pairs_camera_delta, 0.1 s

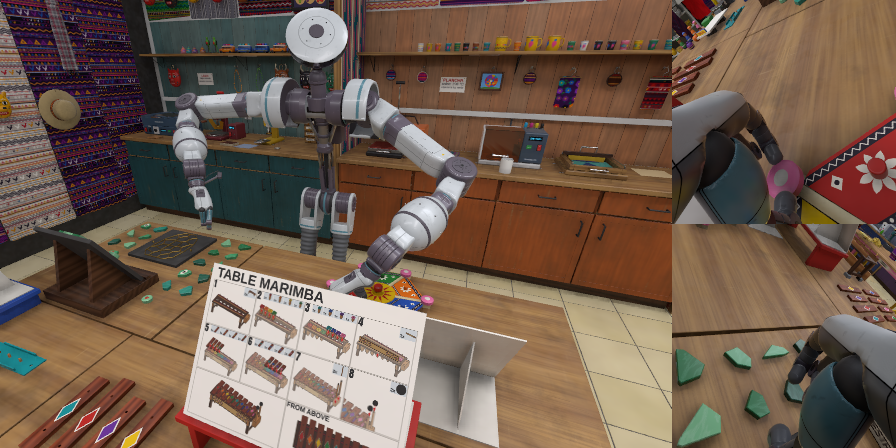R -542 10 1430, -1 91 42, 37 39 -84, 31, tips 24 22 136, 24 94 137, 9 54 93. L 27 283 1064, 1 90 43, 99 -8 14, 20, tips 24 -30 134, 26 -85 136, 9 -56 78. Base. Camera 1536, 1 -90 -43

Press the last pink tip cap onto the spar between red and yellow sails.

R: grip=-1 thumb thumb_x=+0 thumb_y=+0 thumb_z=+0 index index_x=+0 index_y=-1 index_z=-1 middle middle_x=+0 middle_y=+0 middle_z=+0 | L: position x=+0 y=+2 z=+1 grip=-15 thumb thumb_x=+2 thumb_y=-16 thumb_z=-6 index index_x=+2 index_y=+15 index_z=-7 middle middle_x=+0 middle_y=+0 middle_z=+0 | base forward=+0 left=+0 turn_left=+0.0
